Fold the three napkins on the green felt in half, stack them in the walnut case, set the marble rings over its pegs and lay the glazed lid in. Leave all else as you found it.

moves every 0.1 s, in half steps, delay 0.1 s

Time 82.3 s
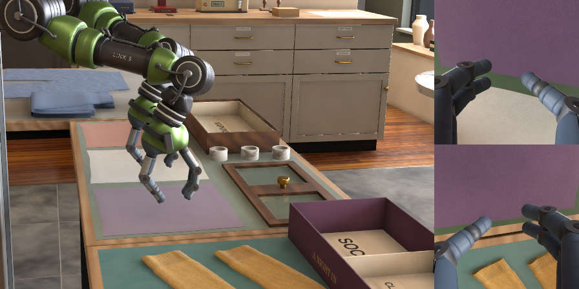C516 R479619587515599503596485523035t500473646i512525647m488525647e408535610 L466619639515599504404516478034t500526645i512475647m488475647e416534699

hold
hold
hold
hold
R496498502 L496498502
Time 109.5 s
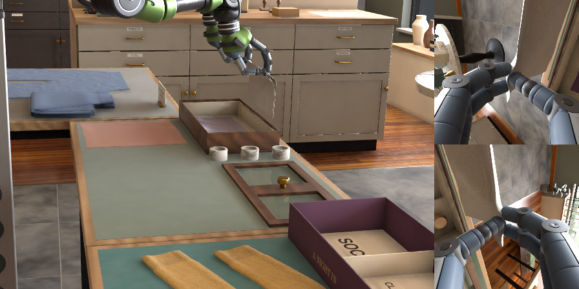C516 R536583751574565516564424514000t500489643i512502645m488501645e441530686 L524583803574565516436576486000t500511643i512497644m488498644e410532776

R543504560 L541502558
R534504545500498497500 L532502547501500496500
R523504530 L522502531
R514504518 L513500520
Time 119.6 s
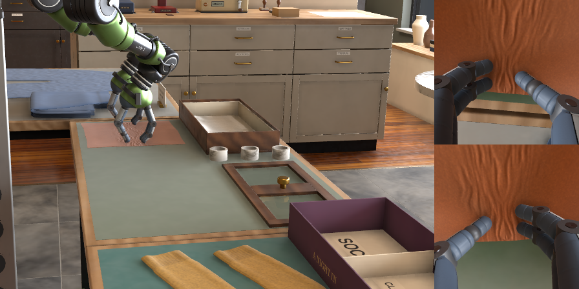C516 R445632742501600500597499524028t500474646i512518647m488519647e425534680 L432632794500600500403500476025t500518646i512476647m488476646e379536767

Rt500511497i500490497m500491497 Lt500494500i500501500
Rt500516494i500487495m500487495 Li500501500
Rt500514495i500489496 Lt500494500
Rt500509497i500492498m500492498 Lt500494500
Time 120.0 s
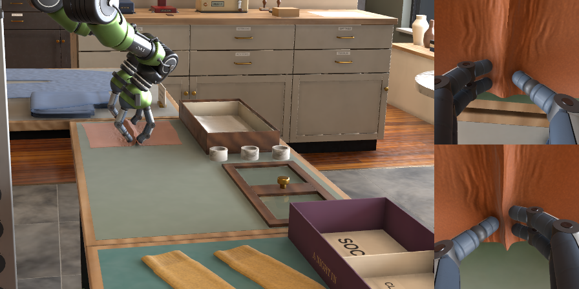C516 R444633742500600500597500524007t500485642i512509644m488510644e425534681 L431632794500600500403500476022t500515646i512475647m488476646e379536767

Rt500505499i500495499m500495499 Lt500494500i500501500
Ri500496500m500496500 L503508500501500498500t500493499
Rt500504499i500496499m500496499 Lt500493499
Ri500495499m500496499 Lt500493499
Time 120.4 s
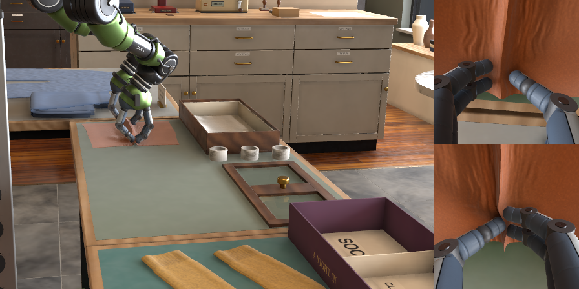C516 R444633742500600500597500524000t500490641i512504643m488505643e425534681 L431632794499600500403499476017t500511646i512476647m488476646e379536767

Rt500504499m500495499 Lt500495500
Rt500504499 Lt500495500
Rt500505499 Lt500495500
Ri500495499 Lt500499499i500501500
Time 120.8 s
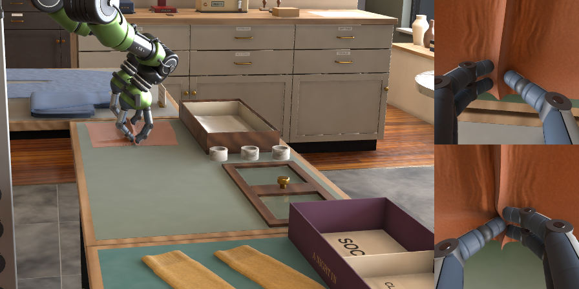C516 R445633742500600500597500524000t500490641i512504644m488504643e425534681 L431632794500600500403500476011t500505645i512477646m488477646e379536767

Rt500506498i500494498m500495498 Lt500495497i500505499m500505499
Lt500490495i500509498m500509498
Rm500494498 Lt500487493i500511497m500510497
hold
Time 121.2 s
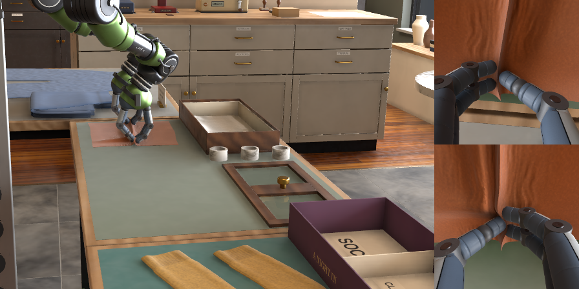C516 R445633742500600500597500524000t500491642i512503644m488504644e425534681 L432633794501600500403501476000t500499642i512481645m488482645e379536767

Rt500507498i500494498 Lm500508498
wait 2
Ri500493497
R498502499m500493497
R498494499501500498500 L497494498501500498500
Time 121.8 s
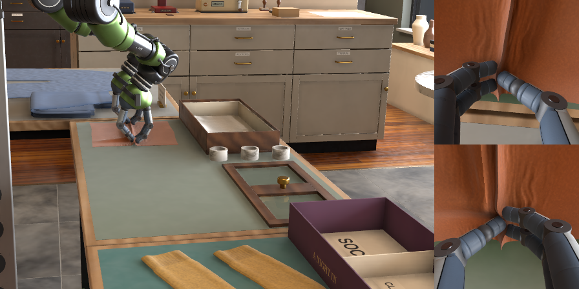C516 R445633742500600500597500524000t500491642i512503644m488504644e425534681 L432633794501600500403501476000t500498642i512482645m488483644e379536767

R500484500501500496500t500508497 L498484499501500496500
R503464500503500490500 L500464500503500490500
R506444499505500484500 L504444501504500485500i500508498
R510426500505500476500 L510426500506500479500
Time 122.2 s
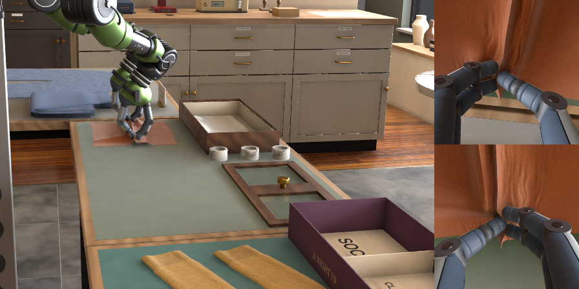C516 R445629742504600501597496524000t500491642i512503645m488504644e424535678 L432629794504600501403505476000t500498642i512483645m488484645e376536766

R519416502506500472500i500492497 L520414503508500473500t500492496
R531406506508500466500 L531404506508500466500
R542400507510500463500 L542398511509500462500
R552396511510500460500 L552396514510500460500
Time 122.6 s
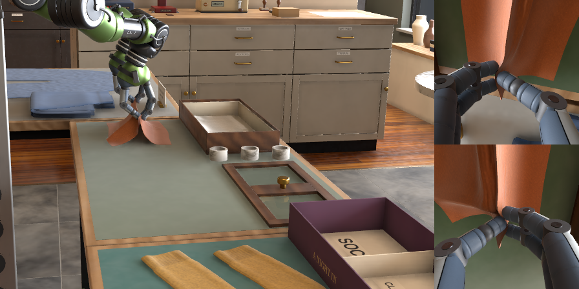C516 R450614743521598506595478523000t500491643i512503645m488504644e419536669 L437614795521598505405522477000t500498642i512483645m488484645e367535762

R560400513508502459500 L559398514510500460500
R572408517507502460500m500493497 L572408517510502460500
R584418518508502463500 L584418518509502462500
R597430521508502466500 L596432522508502466500
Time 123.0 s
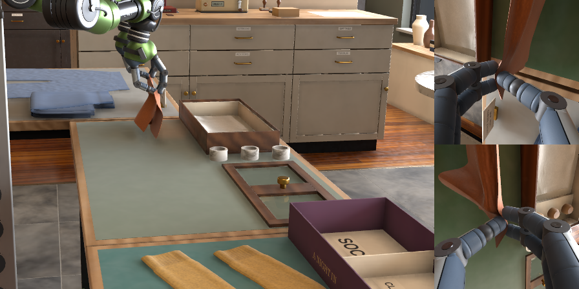C516 R461597746543589511587455521000t500491643i512503645m488504644e416536665 L449597798544589510413545479000t500498642i512483645m488484645e361534759

R606442522507504468500 L605440524508502469500
R612454524507502470500 L614452525506502472500
R615464527506502475500 L615462527506502475500
R618474526506502479500 L618474526506502479500
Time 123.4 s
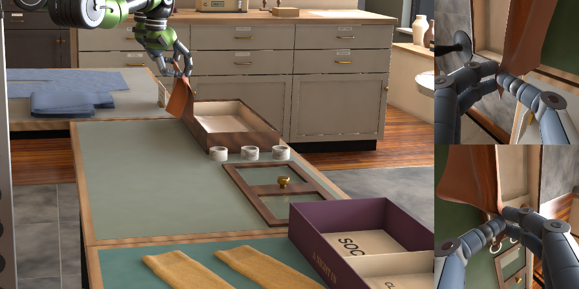C516 R481587750559579514577439517000t500491643i512503645m488503644e419536669 L468586802560579513423561483000t500498642i512483645m488484645e368535762

R621482526503502482500 L620482527503502482500
R622490527504500485500 L622488527504500485500
R624494525502500487500 L624492528502500487500
R624496525502500487500 L624494528502500487500
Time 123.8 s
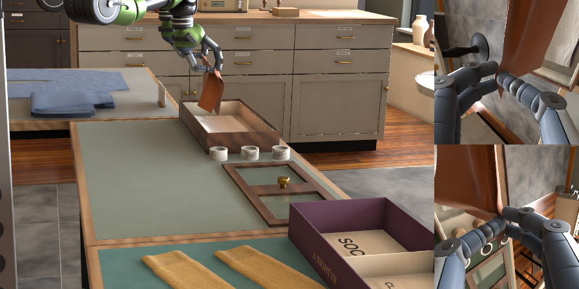C516 R502584755567572515571431515000t500491643i512503645m488503644e426535678 L490583807568572515429569485000t500498642i512483645m488484645e382536769

R624494525502500487500 L622494527501500488500
R621496526501500488500m500493497 L620498527503500490500
R616500525503500490500 L615500527503500490500
R606504522503500490500t500509496 L606506525503500490500
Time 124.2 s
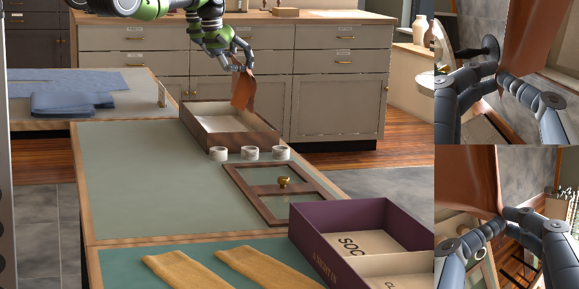C516 R522583760572568516566427514000t500491643i512503645m488503644e437531688 L509583812572568516434574486000t500498642i512483645m488484645e400535775

R594506521503500492500 L594508521502500491500
R578506516502500494500 L578510516502500494500
R560506513502500494500 L560510513502500494500
R542504507 L541508508
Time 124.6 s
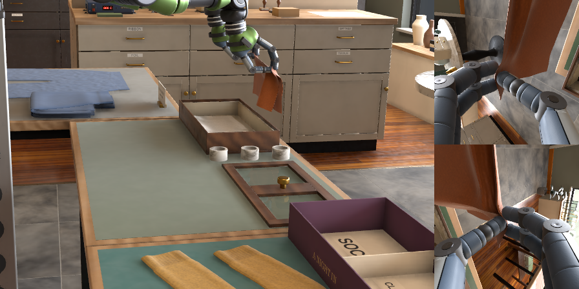C516 R542584764575564516562423513000t500491643i512503645m488503645e448525696 L529585816576563516438577487000t500498642i512483645m488484645e415530780

R525502504 L525504506
R512500501
hold
L498498499
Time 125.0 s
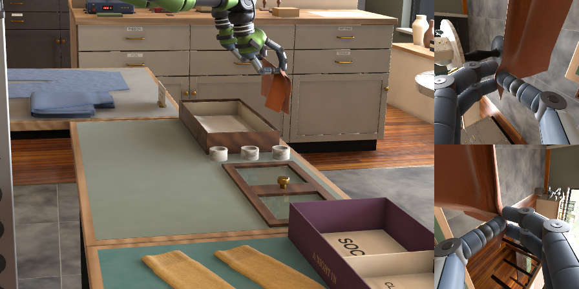C516 R546585765576562517561422513000t500491643i512503645m488503645e452522699 L534586817576562517439578487000t500498642i512483645m488484645e420527782

hold
hold
hold
hold
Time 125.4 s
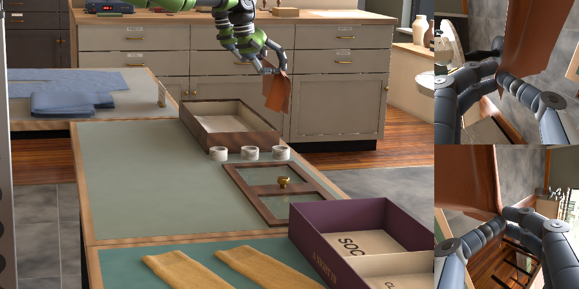C516 R546585765576562517561422513000t500491643i512503645m488503645e453521699 L534586817576562517439578487000t500498642i512483645m488484645e420527782

hold
hold
hold
hold
R500506497 L501506498
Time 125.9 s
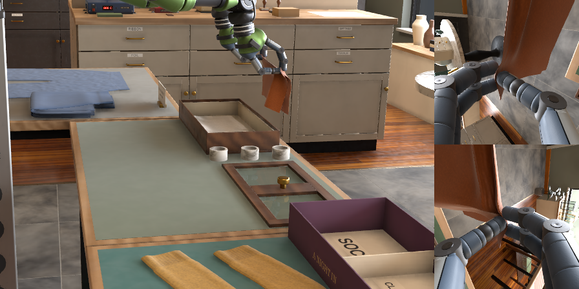C516 R546585765576562517561422513000t500491643i512503645m488503645e453521699 L534586817576562517439578487000t500498642i512483645m488484645e420527782

R504518498 L503518500
R504536498 L504536501
R501550498499500502500 L500552500
R486556495499500504500 L488556496499500504500
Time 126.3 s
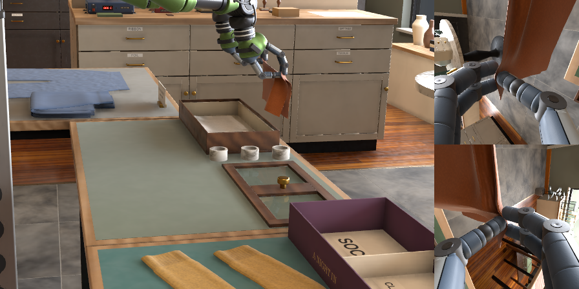C516 R547589765576562517561422513000t500491643i512503645m488503645e454520700 L534590818576562517439578487000t500498642i512483645m488484645e421527782

R469554492498500509500 L470554493498500509500
R447546488499500512500 L447544488497500510500
R430540483498500513500 L429538484498500513500
R420536480498500516500 L419534481496500515500
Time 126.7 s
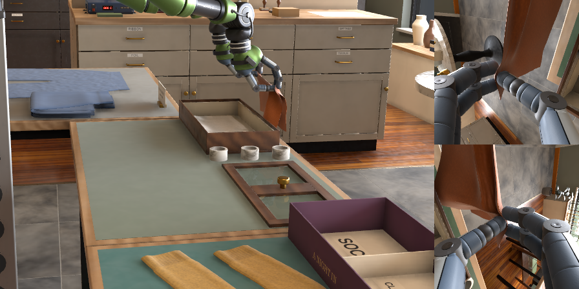C516 R542599764573567516565425514000t500491643i512503645m488503645e454520701 L529599817573566516435575486000t500498642i512483645m488484645e421527782

R418534479496500519500 L419532481496500519500
R422534481496500522500 L420534483496500522500
R426536482495500524500 L423536482496500525500
R428538483494500528500 L426538482495500526500
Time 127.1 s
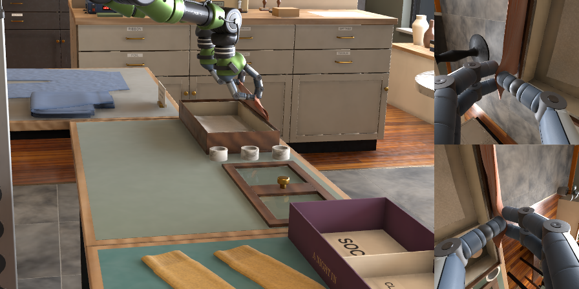C516 R527605761565575514573434515000t500491643i512503645m488503645e448525697 L515606814565574514427567485000t500498642i512483645m488484645e413531780

R428538483493500530500 L428536483493500530500
R430536483493498530500 L431534486493500530500
R435536484493498530500 L434534485494500531500
R441536486494500531500 L440534487494500531500
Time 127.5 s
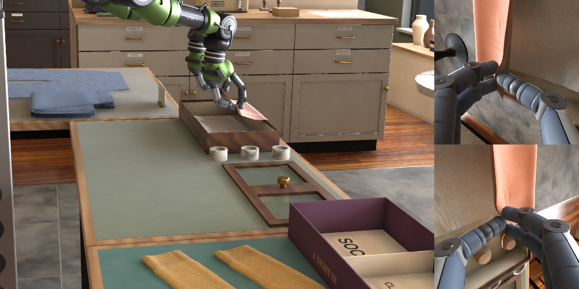C516 R515612759551585511583448518000t500491643i512503645m488503645e446526696 L502613811551585511417553482000t500498642i512483645m488484645e410532779

R447534488494500531500 L447534488494500531500
R454532488494500531500 L453532490493500530500
R460530487494500528500 L458530489494500528500
R470522490496500522500 L469520492496500522500
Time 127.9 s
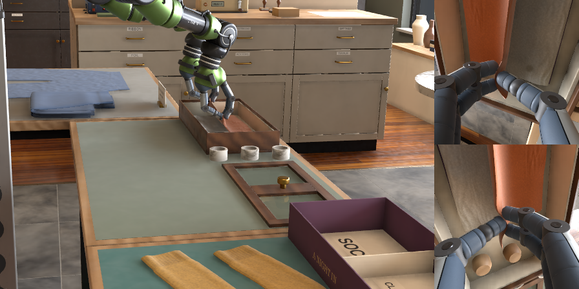C516 R505619756534594508591465520000t500491643i512503645m488503645e448524698 L492619809535593507409536481000t500498642i512483645m488484645e412531780

R478514493496500515500 L478514493498500516500
R486506495t500504498i500498498m500498498 Lt500499499i500506499m500504500
Rt500495501i500509501m500509501 Lt500513502i500501500m500500501
Rt500489503i500516502m500516502 L496498499t500522503i500498501m500497501
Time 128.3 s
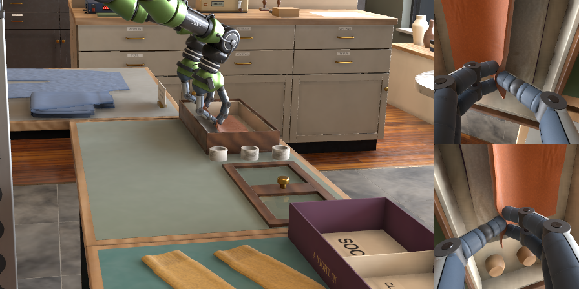C516 R502622756526596506594473520000t500491643i512503645m488504644e451521701 L489622808526596506406527480000t500499642i512483645m488484645e415530781

Rt500487503i500517502m500517502 Lt500523503i500496501m500496501
Rt500491502i500511501m500511501 Lt500514502m500496501
hold
Rt500499500m500501500
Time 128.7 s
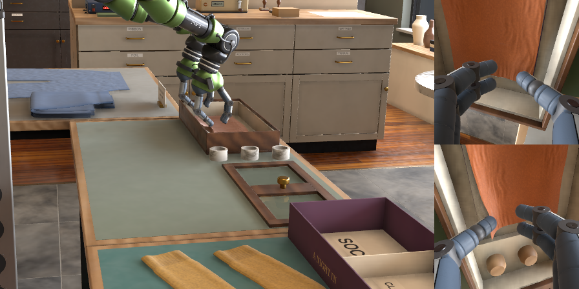C516 R501622755526596506594473521024t500479645i512519647m488520646e451521701 L488622808526596506406527480023t500521645i512481646m488481646e415530781

L500498497
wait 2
R498490499 L498490499
R498478499501500498500 L498478499500500497500
R498460499501500496500 L498458499501500496500
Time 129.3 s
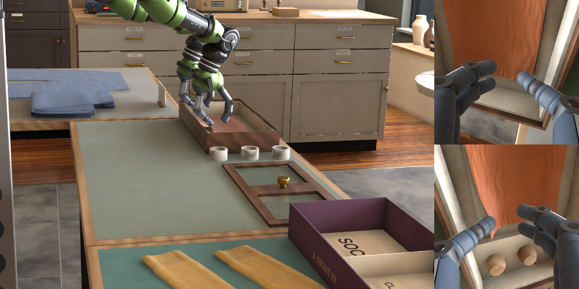C516 R502621756526596506594473521025t500479645i512520647m488520646e451521701 L488621808526596506406527480024t500521646i512480646m488480646e415530781

R497444498502500494500 L497442498500500493500
R498438493504496491500 L494434498502500491500
R497444488506490489500t500496500i500505500m500505500 L492440501502500491500t500504500i500496500m500496500
R497458478510478487500t500487500i500513500m500513500 L489450504500500493500t500505500i500494500m500494500
